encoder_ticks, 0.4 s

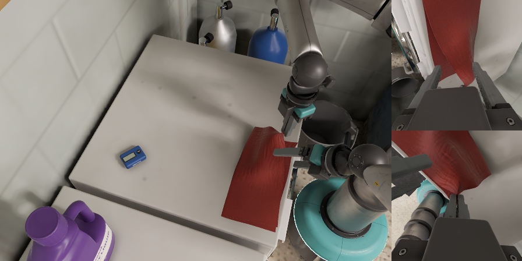R joints 107 62 -118 135 87 -75 73, 285 -188 932, -1 1 -100, -5 -100 -1, 2. L joints 89 25 -108 122 55 -42 156, 327 -119 927, 19 -59 -78, 64 -53 55, 60. Torso joints 252. Camera 710 142 1684, -23 -49 -84, -90 44 -1
3271,2757,706,3580,3043,1191,2882,2,3060,2329,820,3433,2676,1570,3827,60,252

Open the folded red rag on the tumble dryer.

3285,2760,718,3567,3068,1175,2862,0,3027,2323,828,3449,2603,1551,3872,60,252
